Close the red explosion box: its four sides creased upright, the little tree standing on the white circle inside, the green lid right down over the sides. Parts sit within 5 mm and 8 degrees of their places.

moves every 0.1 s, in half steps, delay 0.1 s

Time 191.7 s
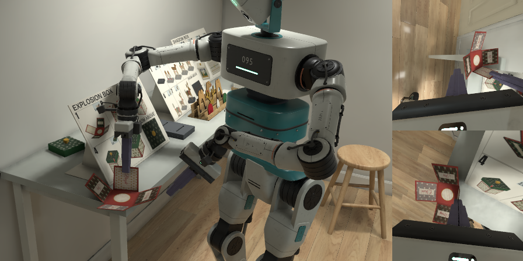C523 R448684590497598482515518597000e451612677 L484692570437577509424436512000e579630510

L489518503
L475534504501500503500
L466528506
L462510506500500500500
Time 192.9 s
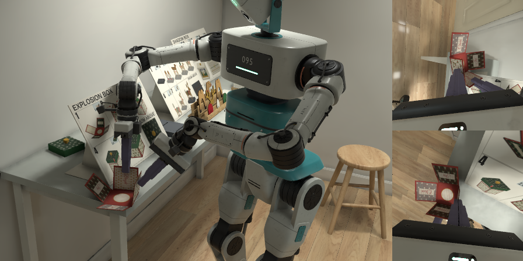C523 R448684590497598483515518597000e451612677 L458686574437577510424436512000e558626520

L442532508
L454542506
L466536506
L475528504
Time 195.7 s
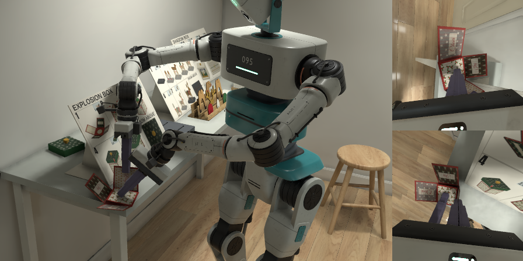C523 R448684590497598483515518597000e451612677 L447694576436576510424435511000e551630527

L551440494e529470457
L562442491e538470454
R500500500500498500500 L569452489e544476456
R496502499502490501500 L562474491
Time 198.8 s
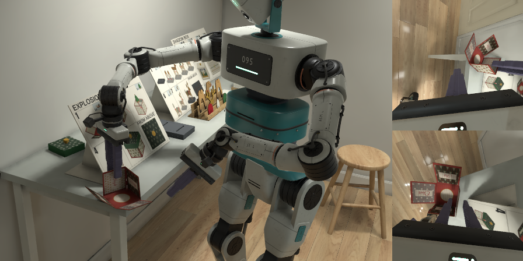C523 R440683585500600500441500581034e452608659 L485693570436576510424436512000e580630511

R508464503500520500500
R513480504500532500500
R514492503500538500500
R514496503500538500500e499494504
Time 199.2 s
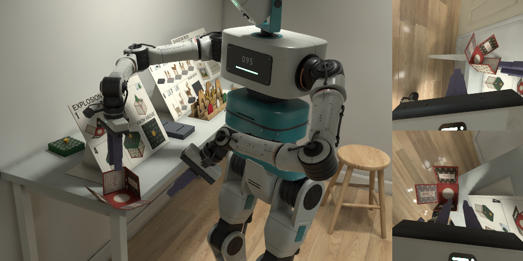C523 R442677586499600500457500590034e452606660 L485692570436576510424436512000e580630511

R515498505500538500500e498492506
R513498504500538500500
R512498502501538498500 L500502500
R513498500501538498500
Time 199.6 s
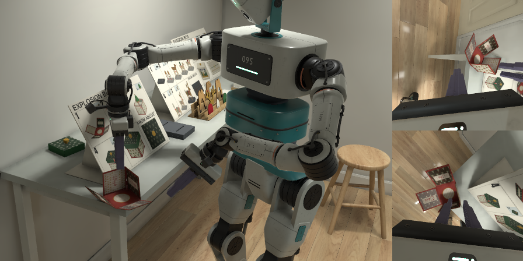C523 R445676586500600500489500599034e451605661 L485693570436576510424436511000e580630511

R515500499501538498500
R513500498500538500500
R513500498500538500500
R511500497501536498500
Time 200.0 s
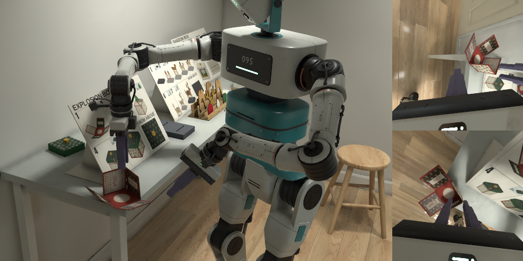C523 R448676586500600500518500598034e451606661 L485693570436576510424436512000e580630511

R512502496503536499500
R512502496502538501500
R513502494500538500500
R513500494501538498500
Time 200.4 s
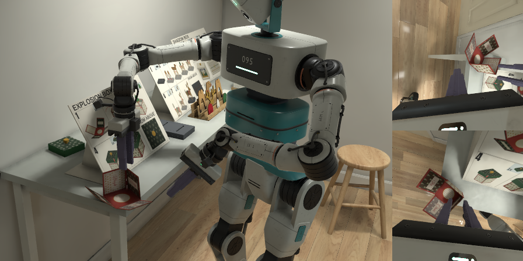C523 R450676585500600501542499591034e452607660 L485693570436576510424436511000e580630511

R511502493503538499500
R511502493503538499500
R511502493501536498500
R511502491501536498500
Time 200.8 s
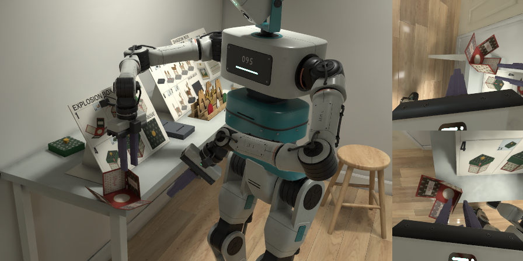C523 R453677583502600501569498572034e452608658 L485693570436576510424436511000e580630511

R511502493500530500500
R508502496500522500500
R503502499500512500500
R501500498
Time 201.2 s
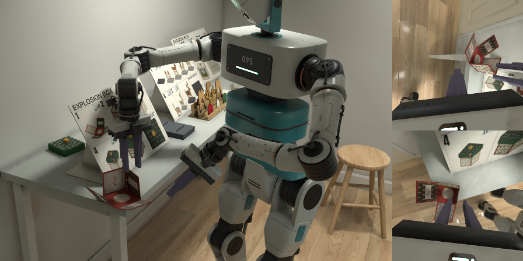C523 R455677582502600501581497559034e453608657 L485693570436576510424436512000e580630511

hold
hold
R500514500
R501526503503498499500
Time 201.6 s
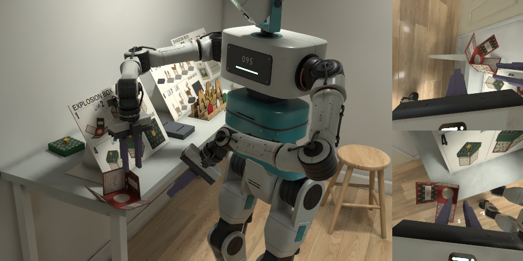C523 R455678582502600501581497559034e453609656 L485693570436576510424436512000e580630511

R501532503
R500530500
R502518501
R500506500
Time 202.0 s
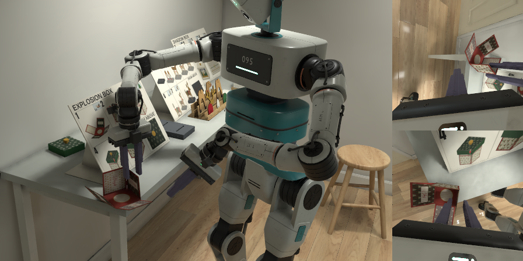C523 R455684583503600503580496560034e453611656 L485693570436576510424436512000e580630511

hold
R500500500500500500466
hold
hold
hold
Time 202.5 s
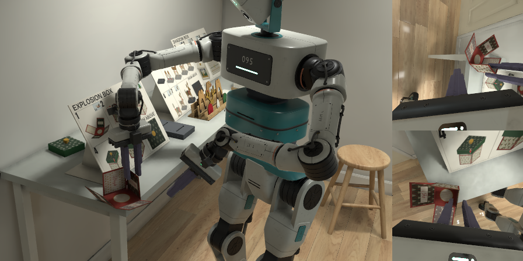C523 R455684582503600502580496560007e453611656 L485693570436576510424436512000e580630511

hold
hold
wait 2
R499500504497492501500
R497500508497480503500
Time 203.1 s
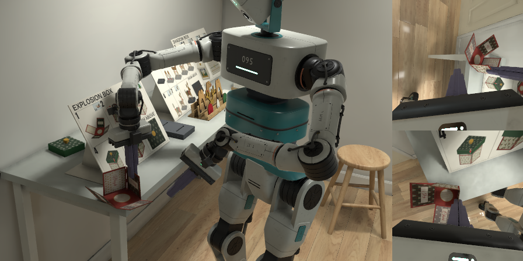C523 R455684583502600502579497562000e453611656 L485693570436576510424436511000e580630511

R496500511496474505500
R494500513494470506500
R492500512492468506500
R492500512494468504500
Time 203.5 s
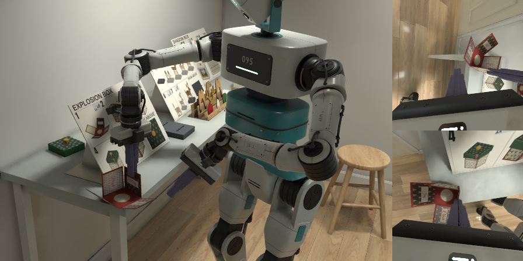C523 R454684585498600498565502576000e452611662 L485693570436576510424436511000e580630511

R492500510494468504500
R492500510492468504500
R490500511492468504500
R488500511492468504500
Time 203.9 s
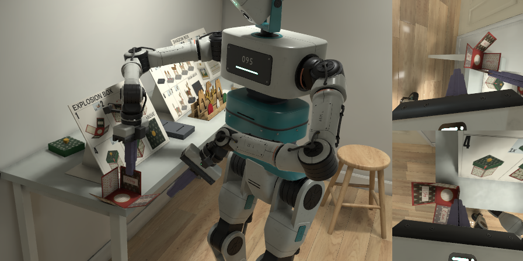C523 R451684588496600492542509590000e451611668 L485693570436576510424436512000e580630511

R489502509491468501500
R489502509491470501500 L498502499
R489500507493474502500 L487516500
R490500505496478501500 L474528502
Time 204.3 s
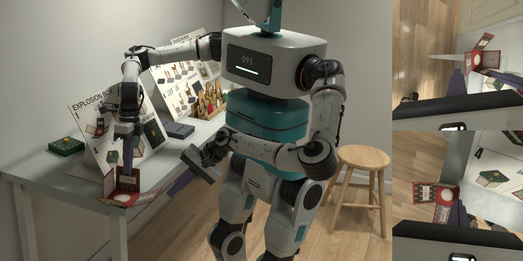C523 R449684590497599485522515596000e451611675 L484693570436576510424435511000e579631511

R494500504497488501500 L465522505
R497500501498496499500 L462506506
R500500500 L465484505
L469468504
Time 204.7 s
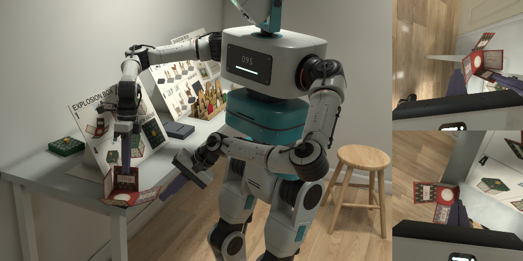C523 R448684590498599483514517598000e451611676 L477697571436577510424436512000e573632514

L465456505
L453452508
L440462510
L433476512
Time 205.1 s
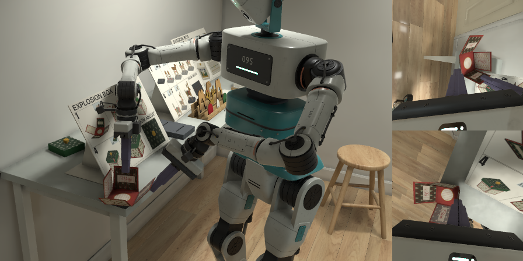C523 R448684590498599483514517597000e451611676 L467687573436576510424436512000e564627516

L431496511
L434514510
L442530508
L451540507
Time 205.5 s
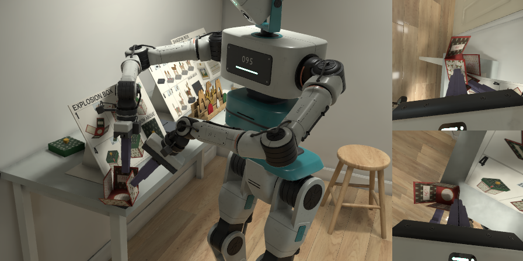C523 R448684590498599483515517597000e451611676 L452688575437577510424436512000e553627524

L465538505
L476530503
L487526502
L493524502
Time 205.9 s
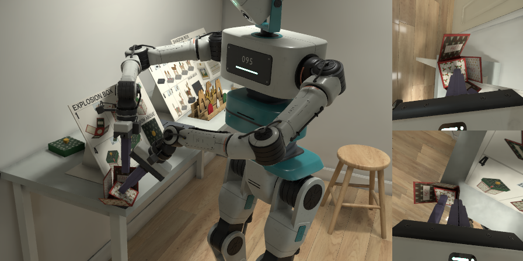C523 R448684590498599483514517597000e451611676 L445695576436577510424436512000e550630529

L497516501
hold
R500500500500500500500
hold
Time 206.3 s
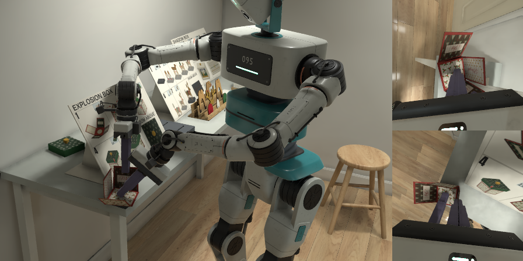C523 R448684590498599483514517598000e451611676 L445697576436576510425435512000e550631530

hold
hold
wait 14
L509484499
L522464497
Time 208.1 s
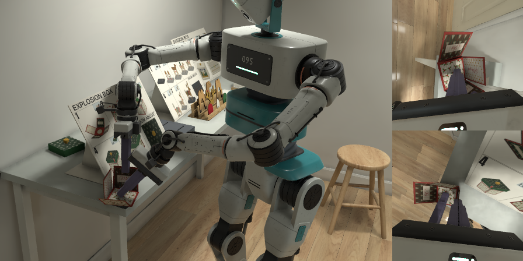C523 R448684590498599483514517598000e451611676 L446695576436576510424436512000e550631529

L535446495e518472464
Re499494497 L549440493
L562442491
R500500500500498500500 L571450490
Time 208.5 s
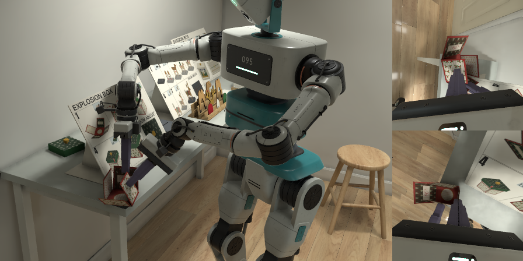C523 R448684590498599483514517598000e451610676 L458683574436576509425435511000e556625520

R498500499502490501500 L563472489500502500500
R492500497504482499500 L552496488500504500500
R487500496506474500500 L556510483501508498500
R485500495506470500500 L566514480501510498500
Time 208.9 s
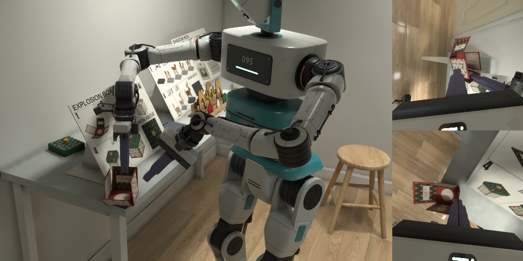C523 R446684590500599486502514599000e451610674 L469681572436576511425435514000e567623513

R487500496506468500500 L559514482500510500500
R487500494506468500500 L543514485500508500500
R485500493508468503500 L522510490
R487500494508468503500
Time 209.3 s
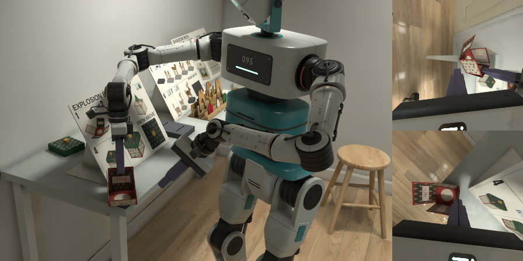C523 R443684588502600492474508596000e451609668 L479684568437576515426435518000e577623508

R487500494508468503500
R488500492508468503500
R489500490505468504500
R490500491505470504500
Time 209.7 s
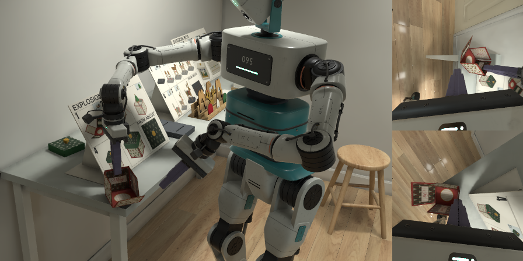C523 R441684587502600497454503589000e452608662 L479684568437576515426435518000e577623508

R492500491505474504500
R494500492503478503534
R495500496502488501500
R498500499502496501500
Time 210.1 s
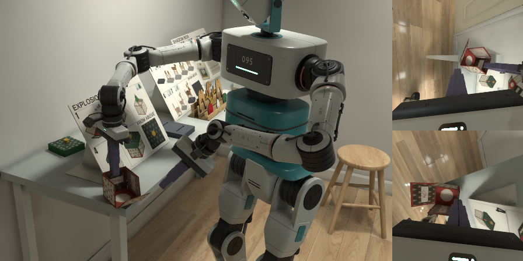C523 R440684585500600501440500580000e452608658 L479684568437576515426436518000e577623508

hold
hold
hold
hold
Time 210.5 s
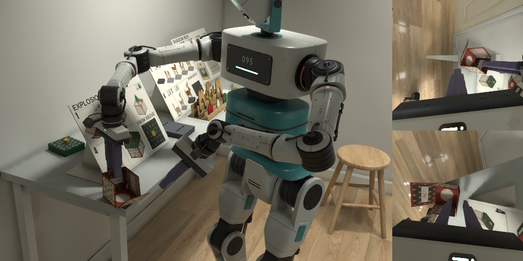C523 R440684585500600501440499580034e452608658 L479684568437576515426435518000e577623508

hold
R500498500
R502478501500504500500
R504460501500510500500
R508464501500522500500
R512480502500532500500
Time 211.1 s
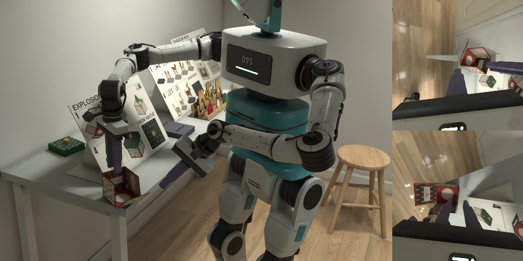C523 R441677585500600501450499587034e452605659 L479684568437576515426435518000e577623508

R511490504500536500500
R513494504500538500500
R513498504500538500500
R514500503500538500500
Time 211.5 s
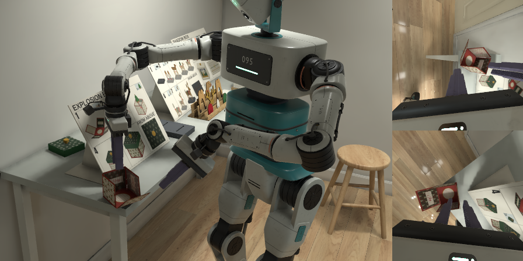C523 R444676586500600501477499597034e451605660 L479684568437576515426435518000e577623508

R514500503500538500500
R515498501501538498500
R513498500501538498500
R513500498500538500500
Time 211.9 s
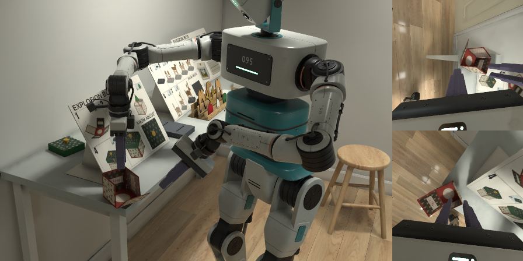C523 R446676586501600501503499600034e451605661 L479684568437576515426435518000e577623508

R513502498502538501500e501496498
R514500496503538499500e501492492
R512500496501536498500e501498492
R510502495500536500500
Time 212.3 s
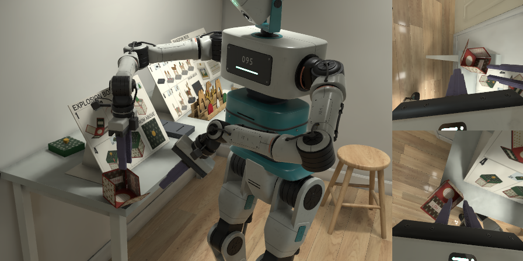C523 R449676585501600501535498594034e452605660 L479684568437576515426436518000e577623508

R512502496502538501500
R513502494502538501500
R511502493501538498500
R511502493501538498500
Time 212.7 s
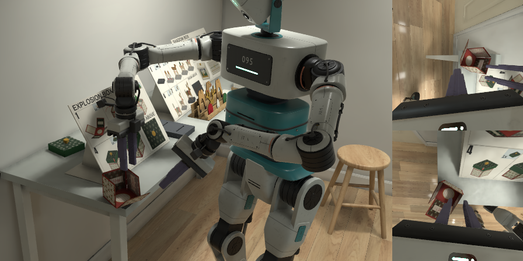C523 R452676584502600502558498582034e452605658 L479684568437576515426435518000e577623508

R511502491503538499500
R511502491502536501500
R508502494502528501500
R508502496501522498500
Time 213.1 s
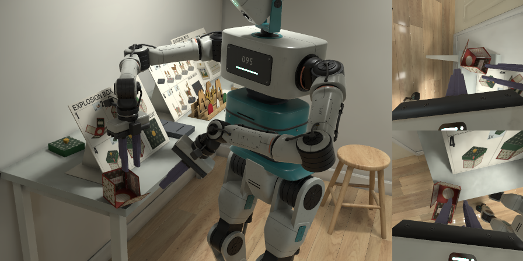C523 R454677583503600503578496562034e452606656 L479684568437576515426436518000e577623508

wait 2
R500500500500500500500
hold
R500502500
R500512500499500502500
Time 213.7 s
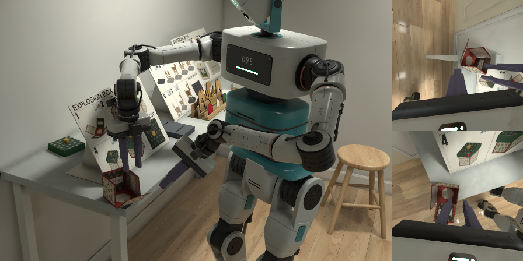C523 R455677582504600502580496560034e453606656 L479684568437576515426435518000e577623508

R500526500
R502532501
R502530501
R502518501
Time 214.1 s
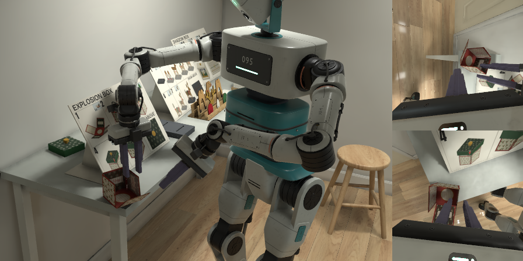C523 R455683583503600502580496559034e453609656 L479684568437576515426436518000e577623508

R500504500
hold
R500500500499500502466
R500500500
hold
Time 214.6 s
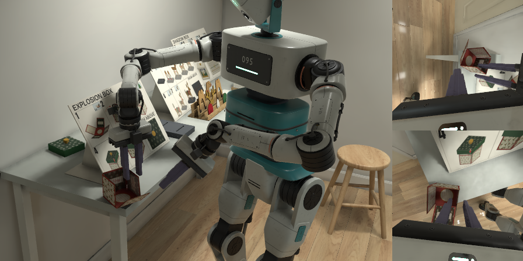C523 R455684582502600502580497560034e453610656 L479684568437576515426435518000e577623508

hold
hold
hold
hold
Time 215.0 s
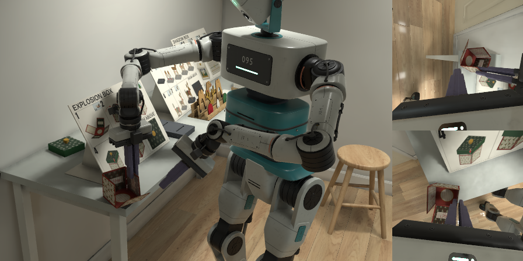C523 R455684583502600502580497560001e453609656 L479684568437576515426435518000e577623508

hold
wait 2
R499500504497490501500
R497500509497480503500
R496500513494472504500
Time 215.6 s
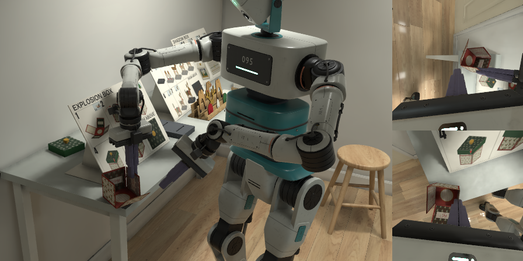C523 R455684583501600501577499564000e453609658 L479684568437576515426435518000e577623508

R494500513494468506500
R494500513493468508500
R494500513491466508500
R492500512492466506500
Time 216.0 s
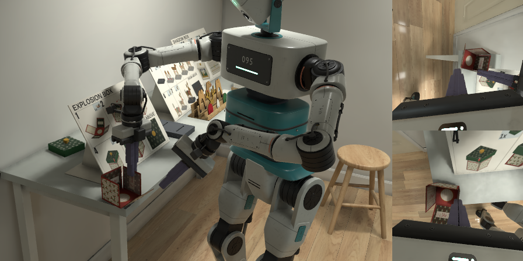C523 R453684586496600494557507582000e451609665 L479684568437576515426435518000e577623508

R489502513492468504500
R487502513491468503500
R490502511491466503500 L500506500
R491500510492470504500 L500530500
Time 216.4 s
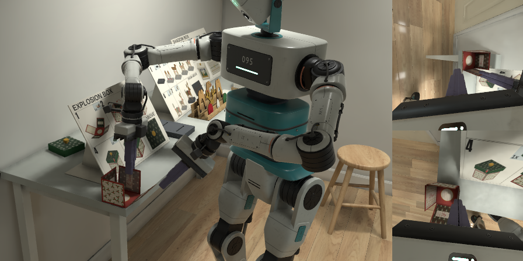C523 R451684589495599486534514593000e451609673 L479684568437576515426435518000e577623509

R491500508495478503500 L497552501
R494500504496488501500 L482542504500502500500
L468520508
L463494511
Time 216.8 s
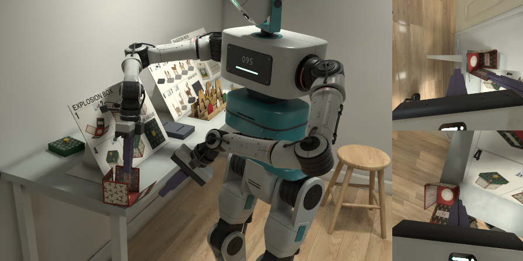C523 R450684590495598483523518596000e451609676 L476692569437576515426436519000e574627511

L465478510
L459468510
L452468511
L443476513
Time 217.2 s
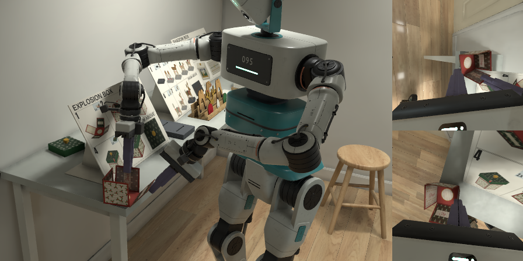C523 R450684590495598483524518596000e451609676 L467688571438577516426436519000e566625514

L441492514
L442506515
L445520513
L452532511
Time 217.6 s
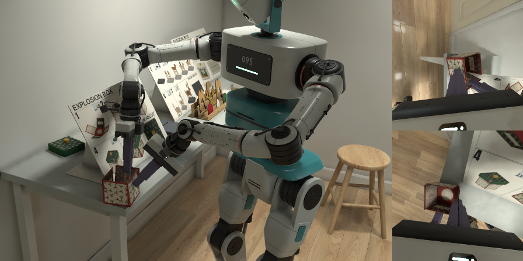C523 R450684590495598483524518595000e451609676 L453688575438577516426436519000e555625521

L461538510
L470534509
L477526505
L484522503
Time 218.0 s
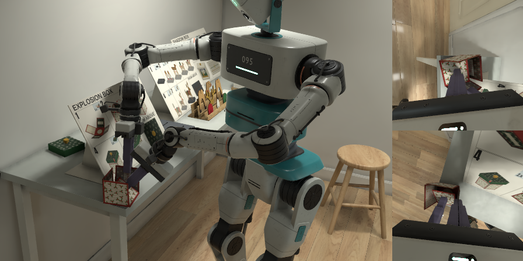C523 R449684590495598483524518596000e451609676 L446694576438577516426436519000e550628527

L491522501
L496514501
L500506500
R501500498
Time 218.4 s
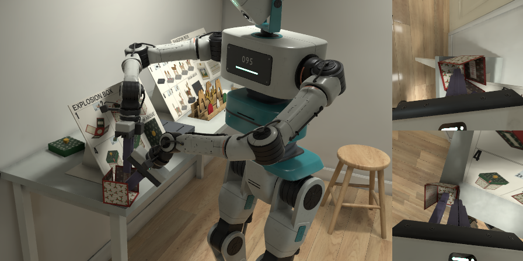C523 R449684590495598483524518595000e451609676 L445697577437576516426435519000e550629528

hold
hold
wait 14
L501480498
L503452499
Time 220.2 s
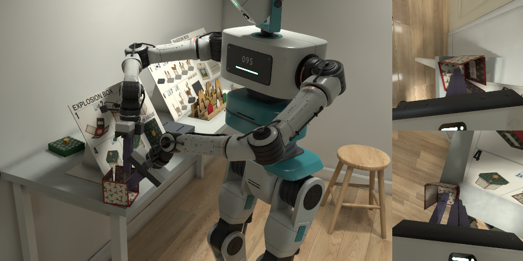C523 R449684590495598483524518596000e451609676 L445697577437576515426436519000e550629528

L507426498e499458477
L513420498
L512430496
L511450497
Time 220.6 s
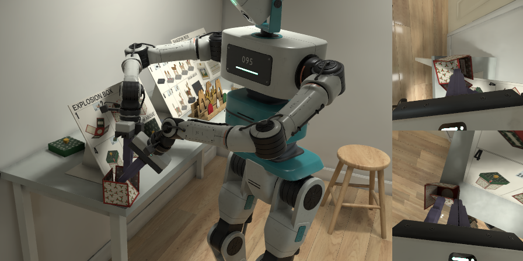C523 R450684590495598483524518596000e451609676 L447682576437576515426435519000e550620523

L509476497
L505498497
L504514499
L509522499
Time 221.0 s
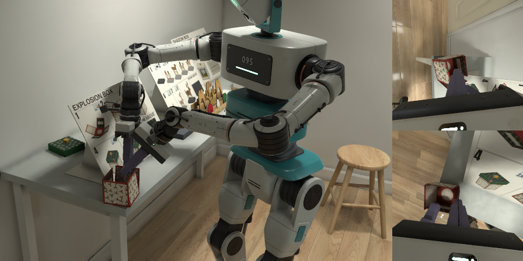C523 R449684590495598483524518596000e451609676 L448677576437576515426436519000e551619522

L516516497
L518506496
L516500495
R500500500502500501500 L513498498
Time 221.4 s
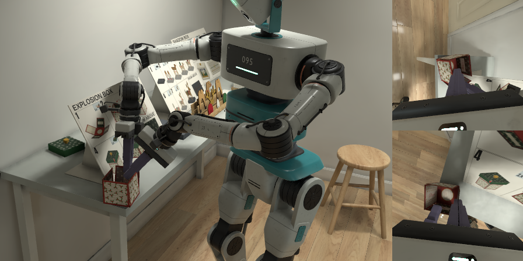C523 R449684590495598483524518596000e451609676 L452680575437576515426436519000e554621520

R499500496511500497500 L516486495
R497500489518500496500 L525472494
R497500484523500495500 L535458490
R499500489521500494500 L539450490
